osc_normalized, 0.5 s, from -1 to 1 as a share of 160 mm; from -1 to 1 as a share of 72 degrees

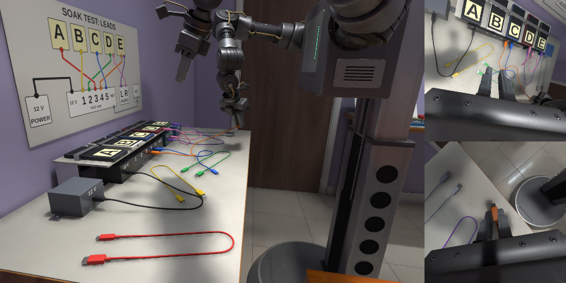R 358 -136 103, -24 -43 -87, -88 47 0, 12. L 502 236 304, 39 -28 -87, 0 -95 31, 14. Base. Camera 314 873 321, 15 -95 -29, -99 -16 2

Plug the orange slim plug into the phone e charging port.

[0.389, 0.019, 0.128, -0.002, -0.001, 0.421, 0.83, 0.000, 0.000, 0.000, 0.000, 0.000, 0.000, 0.75, 0.000, 0.000, 0.000]
